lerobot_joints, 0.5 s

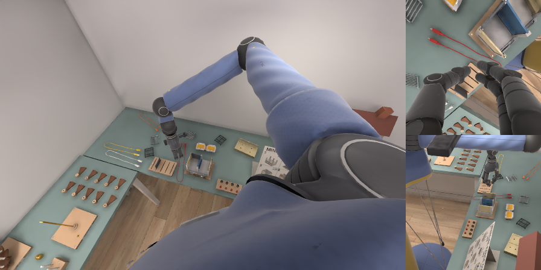R joints 85 32 -114 113 -68 -13 -5, 606 -126 143, -4 -1 -100, -99 10 3, 10, tips 0 -17 177, 15 16 179, -15 16 178. Torso joints 928. Base. Camera 123 -42 936, 53 -30 -79, -49 -87 0
{"j1.pos": 84.6, "j2.pos": 32.3, "j3.pos": -113.6, "j4.pos": 112.8, "j5.pos": -68.3, "j6.pos": -12.6, "j7.pos": -5.4, "grip.pos": 7, "thumb_x.pos": 0.0, "thumb_y.pos": -17.0, "thumb_z.pos": 176.6, "index_x.pos": 15.2, "index_y.pos": 16.1, "index_z.pos": 178.6, "middle_x.pos": -15.2, "middle_y.pos": 15.5, "middle_z.pos": 177.8, "t1.pos": 928.0, "forward.pos": 0.0, "left.pos": 0.0, "turn_left.pos": 0.0}

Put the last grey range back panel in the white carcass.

{"j1.pos": 84.4, "j2.pos": 25.2, "j3.pos": -114.4, "j4.pos": 107.4, "j5.pos": -67.7, "j6.pos": -11.6, "j7.pos": -23.8, "grip.pos": 7, "thumb_x.pos": 0.0, "thumb_y.pos": -17.0, "thumb_z.pos": 176.6, "index_x.pos": 15.2, "index_y.pos": 15.9, "index_z.pos": 178.6, "middle_x.pos": -15.2, "middle_y.pos": 15.6, "middle_z.pos": 177.8, "t1.pos": 928.0, "forward.pos": 0.0, "left.pos": 0.1, "turn_left.pos": 0.0}
